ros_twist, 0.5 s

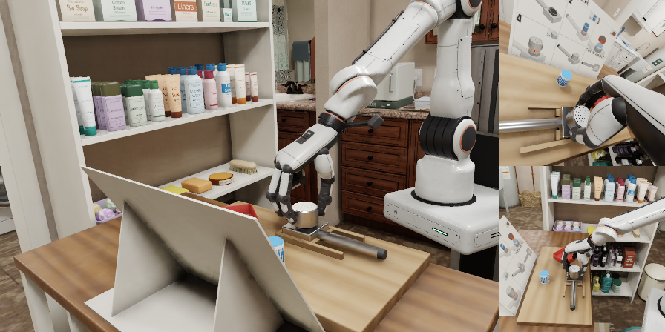R 548 51 88, 0 0 -100, 99 -13 0, 51, tips 21 29 177, 33 101 178, 8 101 178, -14 60 80, -31 59 73. Base. Camera 982 779 446, -37 -88 -28, -91 41 -6

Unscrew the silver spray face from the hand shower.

twist: {linear: {x: -0.001, y: -0.001, z: -0.001}, angular: {x: -0.01, y: 0.00, z: 0.56}}
gripper: {position: 0.036}
thumb: {thumb_x: 0.000, thumb_y: 0.000, thumb_z: 0.000}
index: {index_x: 0.000, index_y: 0.000, index_z: 0.000}
middle: {middle_x: 0.000, middle_y: 0.000, middle_z: 0.000}
ring: {ring_x: 0.000, ring_y: 0.000, ring_z: 0.000}
little: {little_x: 0.000, little_y: 0.000, little_z: 0.000}
cmd_vel: {linear: {x: 0.000, y: 0.000}, angular: {z: 0.000}}
